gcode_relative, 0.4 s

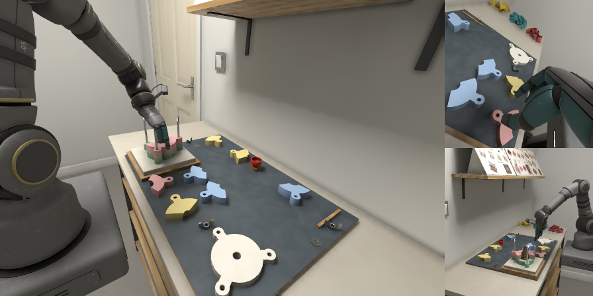R 345 149 151, 22 -3 -98, -10 -99 1, 21, tips 13 16 104, 13 62 105, 6 36 62. Base. Camera 169 -379 409, 53 72 -45, 82 -57 5

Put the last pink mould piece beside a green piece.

G91 G1 X-10.7 Y-16.6 Z-60.6 A0.4 B0.3 C-0.7 S21.1
